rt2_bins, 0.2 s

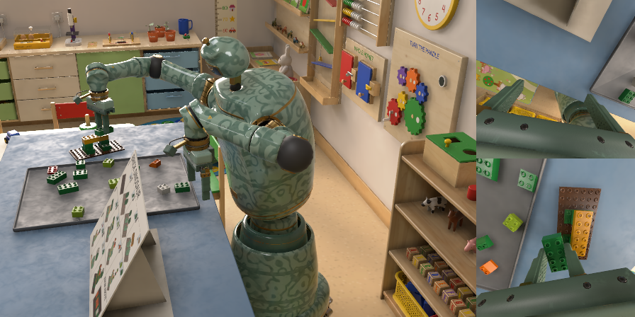R 540 -374 107, 0 1 -100, 43 -90 -1, 31. L 393 299 163, 0 0 -100, 0 -100 0, 110. Base. Camera 819 1597 893, -35 -83 -43, -92 39 0

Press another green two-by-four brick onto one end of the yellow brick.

0 127 110 126 128 130 102 207 128 128 128 128 128 128 0 128 128 128
